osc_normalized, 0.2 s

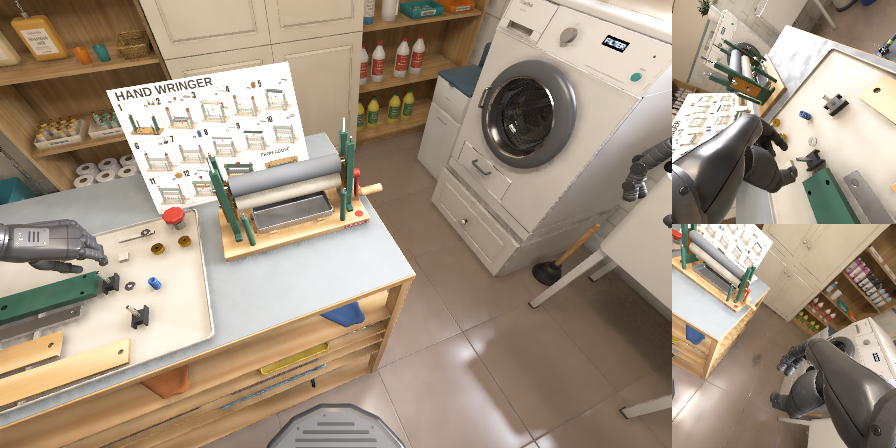R 329 -399 1164, 0 0 -100, 94 34 0, 33, tips 15 23 125, 23 71 126, 6 71 126, -10 40 66, -22 39 59. L 386 485 928, 24 10 -97, -37 93 0, 16, tips 15 -25 125, 15 -68 126, 6 -44 74, -10 -40 66, -22 -39 60. Base. Head 0 50. Camera 70 0 1438, 64 0 -77, 0 -100 0

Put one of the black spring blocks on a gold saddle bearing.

[-0.002, -0.002, 0.000, 0.000, 0.000, 0.000, 0.33, 0.000, 0.000, 0.000, 0.000, 0.000, 0.000, 0.000, 0.000, 0.000, 0.000, 0.000, 0.000, 0.000, 0.000, 0.000, -0.004, 0.006, -0.102, 0.000, 0.000, 0.000, 0.68, 0.000, 0.000, 0.000, 0.000, 0.000, 0.000, 0.000, 0.000, 0.000, 0.000, 0.000, 0.000, 0.000, 0.000, 0.000, 0.000, 0.000, 0.000, 0.000, 0.000]
